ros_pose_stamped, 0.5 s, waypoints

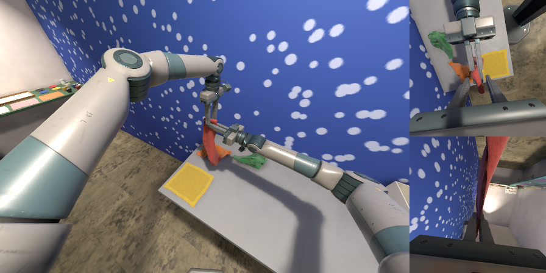R 752 4 422, 57 82 0, -82 57 0, 8. L 751 1 450, 0 0 -100, -82 58 0, 47. Base. Head 3 40. Camera 143 3 852, 76 4 -65, 5 -100 0
right_pose: {position: {x: 0.7520, y: 0.0038, z: 0.4220}, orientation: {x: -0.329, y: 0.627, z: 0.325, w: 0.627}}
right_gripper: {position: 0.0080}
left_pose: {position: {x: 0.7506, y: 0.0011, z: 0.4504}, orientation: {x: 0.461, y: -0.888, z: -0.002, w: 0.001}}
left_gripper: {position: 0.0474}
base: {forward: 0.0000, left: 0.0000, turn_left: 0.000}
head: {pan: 0.052, tilt: 0.701}

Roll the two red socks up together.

right_pose: {position: {x: 0.7521, y: 0.0040, z: 0.4223}, orientation: {x: -0.329, y: 0.627, z: 0.325, w: 0.627}}
left_pose: {position: {x: 0.7560, y: 0.0190, z: 0.5097}, orientation: {x: 0.461, y: -0.888, z: -0.002, w: 0.001}}
left_gripper: {position: 0.0615}
base: {forward: 0.0000, left: 0.0001, turn_left: 0.000}
head: {pan: 0.051, tilt: 0.702}
